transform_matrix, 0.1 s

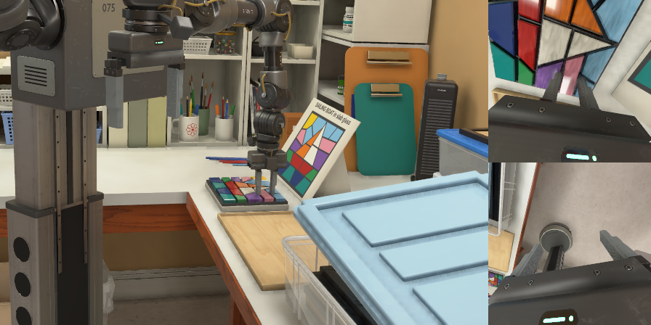R 512 -348 468, 0 0 -100, 0 -100 0, 110. L 92 615 49, 0 0 -100, 59 81 0, 33. Base. Camera 1233 -1107 673, -56 79 -25, 81 59 5
right matrix: 1.000 0.000 0.000 0.512 0.000 -1.000 0.000 -0.348 0.000 0.000 -1.000 0.468; gripper: 0.110
left matrix: -0.810 0.587 -0.001 0.092 0.587 0.810 -0.002 0.615 0.000 -0.002 -1.000 0.049; gripper: 0.033
base: 0.000 0.000 0.000

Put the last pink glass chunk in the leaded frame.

right matrix: 1.000 0.000 0.000 0.512 0.000 -1.000 0.001 -0.348 0.000 -0.001 -1.000 0.468
left matrix: -0.809 0.587 -0.001 0.092 0.587 0.809 -0.001 0.615 0.000 -0.001 -1.000 0.049; gripper: 0.042
